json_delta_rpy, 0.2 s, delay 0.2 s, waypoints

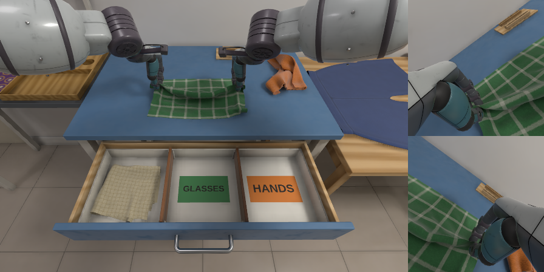R 826 -122 172, 1 -1 -100, 100 3 1, 0, tips 22 47 152, 30 66 155, 6 64 153. L 834 168 172, 0 0 -100, -100 6 0, 0, tips 23 -47 152, 31 -67 154, 6 -67 153. Base. Head 0 50. Camera 230 0 599, 64 0 -77, 0 -100 0

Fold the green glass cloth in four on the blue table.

{"right": {"position": {"x": -2.3, "y": -1.0, "z": 11.2}, "rotation": {"roll": -0.1, "pitch": -0.2, "yaw": 0.0}, "thumb": {"thumb_x": 1.5, "thumb_y": 14.6, "thumb_z": -5.1}, "index": {"index_x": -0.7, "index_y": -12.7, "index_z": -5.0}, "middle": {"middle_x": 0.6, "middle_y": -4.0, "middle_z": -2.0}}, "left": {"position": {"x": -2.8, "y": -0.9, "z": 11.2}, "rotation": {"roll": 0.0, "pitch": 0.4, "yaw": 0.0}, "thumb": {"thumb_x": 0.0, "thumb_y": -14.7, "thumb_z": -4.9}, "index": {"index_x": -1.0, "index_y": 11.0, "index_z": -4.0}, "middle": {"middle_x": 0.6, "middle_y": 4.2, "middle_z": -1.8}}, "base": {"forward": -0.3, "left": 0.2, "turn_left": 0.0}, "head": {"pan": 0.0, "tilt": -0.7}}
